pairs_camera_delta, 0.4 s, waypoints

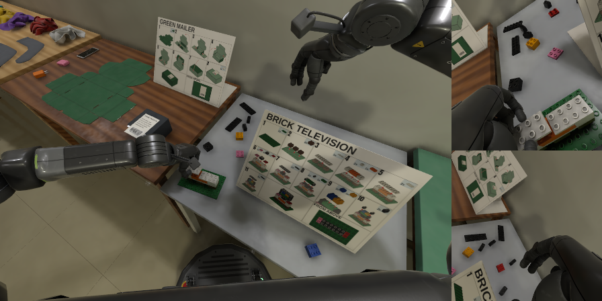R 186 -156 449, -1 58 81, -7 -81 58, 45, tips 15 17 124, 24 76 126, 7 77 125, -10 40 66, -22 39 59. L -118 65 641, 4 67 74, -37 70 -62, 16, tips 17 -25 107, 17 -66 108, 7 -45 64, -10 -43 57, -22 -42 52. Base. Camera 634, 0 -58 -81

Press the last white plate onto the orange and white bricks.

R: position x=+0 y=+0 z=+0 grip=+1 thumb thumb_x=+0 thumb_y=+0 thumb_z=+0 index index_x=+0 index_y=+0 index_z=+0 middle middle_x=+0 middle_y=+1 middle_z=+0 ring ring_x=+0 ring_y=+0 ring_z=+0 little little_x=+0 little_y=+0 little_z=-1 | L: position x=-2 y=+3 z=+6 rotation rx=+0.2 ry=-0.1 rz=-0.1 grip=-15 thumb thumb_x=+0 thumb_y=-9 thumb_z=-4 index index_x=+2 index_y=+11 index_z=-5 middle middle_x=+0 middle_y=+0 middle_z=+0 ring ring_x=+0 ring_y=+0 ring_z=+0 little little_x=+0 little_y=+0 little_z=+0 | base forward=+0 left=+0 turn_left=+0.0
